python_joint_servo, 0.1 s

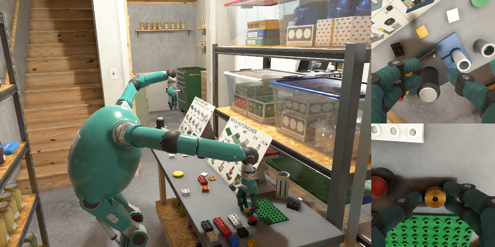R joints 91 94 -84 52 112 -79 -118, 480 -663 18, 0 1 -100, -9 100 1, 27, tips 0 -23 145, 12 21 147, -12 22 146. L joints 140 96 -89 105 -65 104 -86, 441 347 242, -1 0 -100, -58 -81 0, 31, tips 0 25 145, 12 -23 147, -12 -23 147. Torso joints 384. Base. Camera -40 -1577 683, 27 92 -27, 96 -29 -3
right.servo_j([1.591, 1.646, -1.462, 0.912, 1.959, -1.372, -2.057])
right.gripper.move(0.027)
right.move_thumb(0.000, -0.023, 0.145)
right.move_index(0.012, 0.021, 0.147)
right.move_middle(-0.012, 0.022, 0.146)
left.servo_j([2.445, 1.682, -1.545, 1.830, -1.138, 1.824, -1.498])
left.gripper.move(0.031)
left.move_thumb(0.000, 0.025, 0.145)
left.move_index(0.012, -0.023, 0.147)
left.move_middle(-0.012, -0.023, 0.147)
torso.move(0.384)
base.move(0.000, 0.000, 0.000)

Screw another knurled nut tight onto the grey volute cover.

right.gripper.move(0.020)
right.move_thumb(0.000, -0.019, 0.145)
right.move_index(0.012, 0.015, 0.146)
right.move_middle(-0.012, 0.018, 0.146)
left.gripper.move(0.032)
left.move_thumb(0.000, 0.024, 0.145)
left.move_index(0.012, -0.024, 0.147)
left.move_middle(-0.012, -0.024, 0.147)
